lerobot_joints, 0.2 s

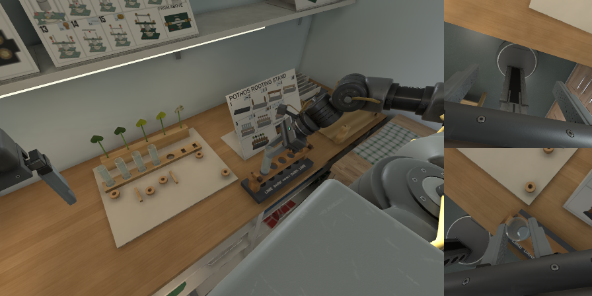R joints 98 100 -112 117 -47 10 -118, 379 -489 1099, 40 42 -81, 72 -70 0, 31. L joints 145 12 -113 121 -51 41 -157, 379 75 1349, 0 0 -100, 0 -100 0, 110. Torso joints 919. Base. Head -40 46. Camera 111 -52 1615, 53 -45 -72, -64 -77 0
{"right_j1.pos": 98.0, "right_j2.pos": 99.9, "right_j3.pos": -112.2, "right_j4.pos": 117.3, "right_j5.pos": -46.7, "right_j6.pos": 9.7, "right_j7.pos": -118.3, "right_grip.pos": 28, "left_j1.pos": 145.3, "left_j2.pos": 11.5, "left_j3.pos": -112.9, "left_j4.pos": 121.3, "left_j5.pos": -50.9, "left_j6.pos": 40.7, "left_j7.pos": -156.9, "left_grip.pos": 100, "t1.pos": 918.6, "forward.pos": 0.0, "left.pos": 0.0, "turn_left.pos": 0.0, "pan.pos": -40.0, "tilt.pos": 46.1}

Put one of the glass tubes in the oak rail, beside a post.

{"right_j1.pos": 97.4, "right_j2.pos": 99.9, "right_j3.pos": -113.4, "right_j4.pos": 117.4, "right_j5.pos": -44.6, "right_j6.pos": 9.1, "right_j7.pos": -119.1, "right_grip.pos": 20, "left_j1.pos": 145.3, "left_j2.pos": 11.5, "left_j3.pos": -113.0, "left_j4.pos": 121.2, "left_j5.pos": -50.9, "left_j6.pos": 40.7, "left_j7.pos": -156.9, "left_grip.pos": 100, "t1.pos": 918.6, "forward.pos": 0.0, "left.pos": 0.0, "turn_left.pos": 0.0, "pan.pos": -40.0, "tilt.pos": 46.1}
